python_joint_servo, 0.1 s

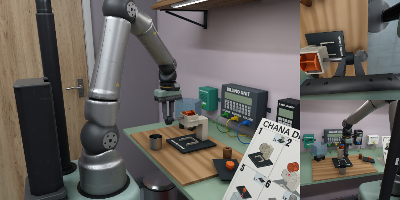R joints -19 10 14 119 -3 51 125, 389 216 172, 1 0 -100, -100 0 -1, 20. Torso joints 533. Camera -105 -712 505, 39 89 -24, 91 -41 -3
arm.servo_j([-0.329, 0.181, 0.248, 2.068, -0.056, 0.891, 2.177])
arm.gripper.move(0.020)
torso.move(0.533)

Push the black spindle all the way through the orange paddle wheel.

arm.servo_j([-0.320, 0.214, 0.239, 2.026, -0.062, 0.902, 2.161])
arm.gripper.move(0.000)
